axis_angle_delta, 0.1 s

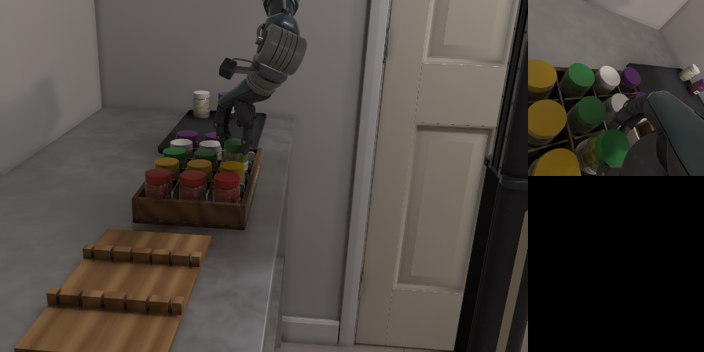R 442 -36 106, 0 0 -100, 70 -71 0, 39, tips 15 19 124, 24 73 125, 6 74 125, -10 42 56, -22 42 51. Base. Camera 316 1021 446, 6 -93 -36, -100 -8 3

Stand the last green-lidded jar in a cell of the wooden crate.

position: -0.1 0.0 -1.8; rotation: 0.70 -0.68 -0.22 0.1; gripper: 2.4; thumb: -0.1 1.5 -0.3; index: 0.0 -0.7 -0.1; middle: 0.0 -0.8 -0.2; ring: 0.0 0.1 0.0; little: 0.1 -0.1 0.1
base: 0.0 0.0 0.0
